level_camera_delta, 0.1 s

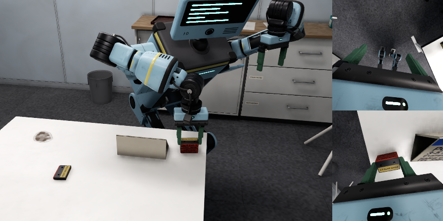R 93 608 934, 1 100 0, -100 1 -4, 61. L 414 409 1175, 0 100 0, -84 0 -54, 110. Camera 652, 1 46 89, 100 -2 0

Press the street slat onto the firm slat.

R500499500501500500485 L500500498500500500500
